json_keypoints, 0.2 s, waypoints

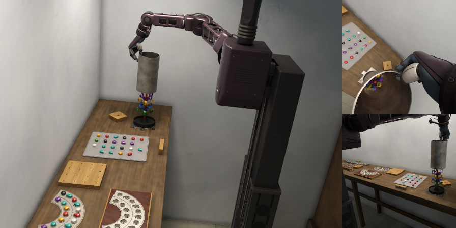R 482 -483 1203, -33 -3 -94, 94 2 -33, 0, tips 13 35 104, 21 43 106, 5 45 105, -9 36 47, -18 35 43. Base. Camera 267 1353 1740, 1 -91 -41, -99 -6 10
{"arm": {"points": [521.4, -479.9, 1316.0, 472.2, -483.2, 1206.1, 491.1, -482.7, 1199.5], "thumb": [13.0, 34.7, 103.7], "index": [20.6, 43.2, 105.7], "middle": [5.2, 44.7, 105.2], "ring": [-8.6, 36.0, 47.2], "little": [-18.3, 35.2, 42.7]}, "base": [0.0, 0.0, 0.000]}

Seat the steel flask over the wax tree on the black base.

{"arm": {"points": [522.0, -479.2, 1318.5, 471.2, -482.6, 1209.3, 490.0, -482.1, 1202.4], "thumb": [18.4, 65.9, 84.8], "index": [14.3, 24.4, 95.9], "middle": [3.6, 26.9, 94.2], "ring": [-8.9, 35.4, 46.9], "little": [-18.0, 35.2, 42.6]}, "base": [-0.1, 0.1, 0.000]}
